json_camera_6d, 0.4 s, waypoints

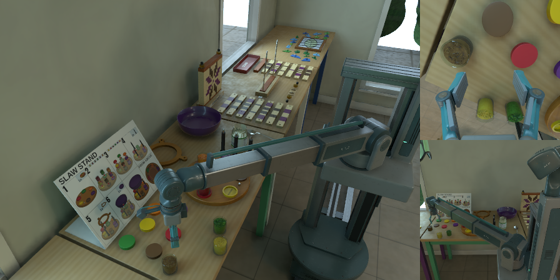R -120 314 1067, 0 82 58, -19 -57 80, 69. Base. Camera 971, 0 -82 -58
{"arm": {"position": [-0.120, 0.314, 1.067], "rotation": [-0.981, 0.110, -0.159, -0.193, -0.569, 0.800], "gripper": 0.069}, "base": [0.000, 0.000, 0.000]}

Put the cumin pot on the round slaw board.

{"arm": {"position": [-0.132, 0.355, 1.017], "rotation": [-0.981, 0.108, -0.161, -0.194, -0.564, 0.803], "gripper": 0.069}, "base": [0.000, 0.000, 0.000]}
